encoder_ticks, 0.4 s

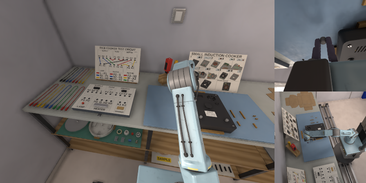R joints -18 51 -39 72 9 81 -45, 681 -20 64, -1 1 -100, 0 -100 -1, 14. Torso joints 404. Base. Camera 22 198 599, 74 12 -67, 16 -99 0
1848,2628,1609,2863,2148,2967,1533,14,404,0,0,2048

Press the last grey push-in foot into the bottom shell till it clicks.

1916,2558,1612,2925,2109,2967,1453,0,404,0,0,2048
